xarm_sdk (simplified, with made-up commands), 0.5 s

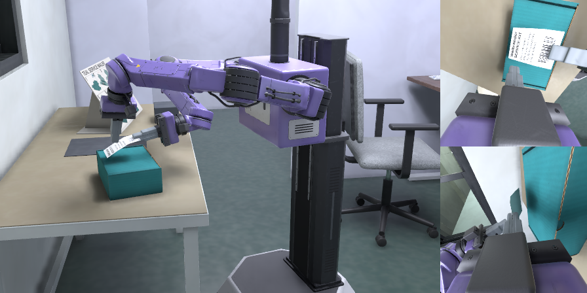R 538 10 143, 98 0 -18, -18 0 -98, 0. L 613 67 170, 13 -26 -96, -99 -1 -13, 0. Base. Camera 804 1475 585, -33 -89 -31, -94 35 -2
right.set_servo_cartesian([538.0, 9.8, 143.2, -100.1, -0.2, -89.7])
right.set_gripper_position(1)
left.set_servo_cartesian([613.2, 67.1, 169.6, -172.2, -15.0, -91.2])
left.set_gripper_position(0)
base.move(0.0, 0.0, 0.0)

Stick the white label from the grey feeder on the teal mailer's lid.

right.set_servo_cartesian([537.8, 7.7, 143.7, -100.1, -0.2, -90.2])
right.set_gripper_position(0)
left.set_servo_cartesian([613.6, 64.9, 169.5, -172.2, -14.9, -91.2])
base.move(0.0, 0.0, 0.6)
